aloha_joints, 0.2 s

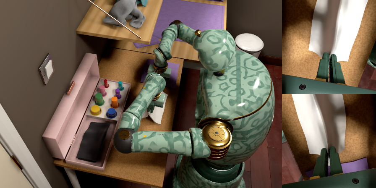R joints 88 47 -73 139 124 -120 40, 383 -154 75, 5 8 -100, 100 -1 5, 6. L joints 101 15 -87 121 119 -111 50, 386 -2 73, 6 -7 -100, -100 2 -6, 4. Torso joints 191. Base. Camera 275 775 1113, 13 -63 -76, -98 -22 2
[1.762, 0.270, -1.522, 2.119, 2.073, -1.931, 0.873, 0.04, 1.540, 0.828, -1.266, 2.424, 2.160, -2.090, 0.700, 0.06, 0.191, 0.000, 0.000, 0.000]

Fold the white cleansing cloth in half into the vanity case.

[1.840, 0.309, -1.481, 2.170, 2.159, -1.957, 0.908, 0.01, 1.666, 0.775, -1.276, 2.425, 2.259, -2.106, 0.782, 0.07, 0.190, 0.000, 0.000, 0.000]
